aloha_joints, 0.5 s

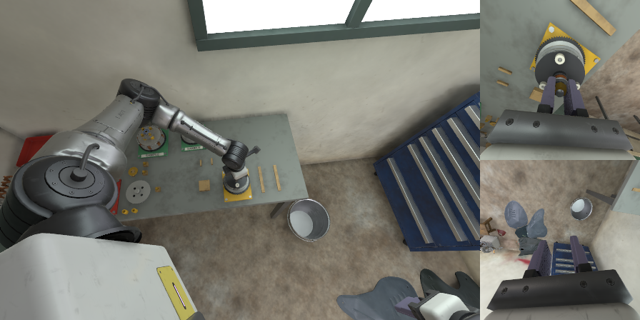R joints 98 56 -105 129 -92 80 -98, 400 -230 429, 0 0 -100, 16 99 1, 35. L joints 38 57 -83 107 49 -65 -130, 358 304 117, 0 0 -100, -14 -99 -1, 18. Torso joints 572. Base. Head 54 65. Camera 195 49 899, 25 34 -91, 81 -58 0
[0.655, 0.989, -1.444, 1.861, 0.862, -1.126, -2.273, 0.20, 1.713, 0.978, -1.834, 2.253, -1.604, 1.403, -1.708, 0.37, 0.572, 0.000, 0.000, 0.000, 0.950, 1.136]

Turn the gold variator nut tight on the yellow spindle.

[0.694, 0.990, -1.494, 1.859, 0.870, -1.107, -2.536, 0.13, 1.714, 0.978, -1.834, 2.252, -1.603, 1.403, -1.709, 0.37, 0.572, 0.000, 0.000, 0.000, 0.949, 1.136]
